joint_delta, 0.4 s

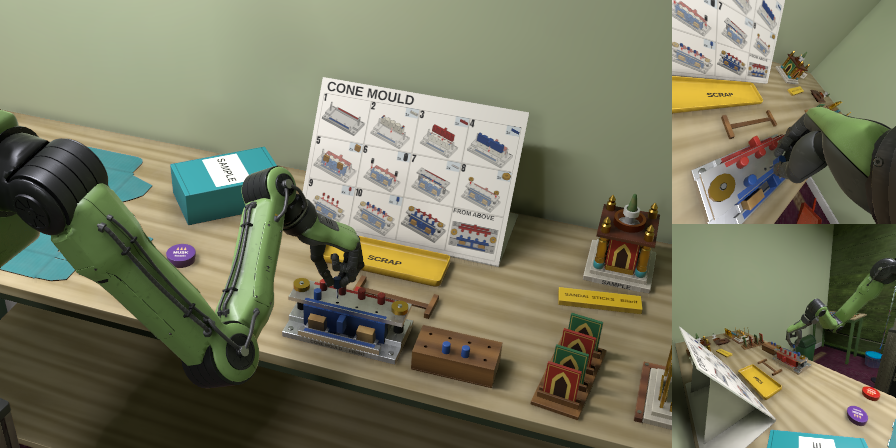R joints 8 34 118 -105 51, 456 -388 120, -5 -9 -99, 62 -78 4, 7, tips 15 34 125, 24 56 126, 7 56 126, -10 41 61. Torso joints 719. Base. Camera -752 -995 1180, 73 37 -57, 45 -89 1

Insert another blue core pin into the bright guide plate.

R511495487486516493t501506499i499497499m500498499r500500501 B500500500
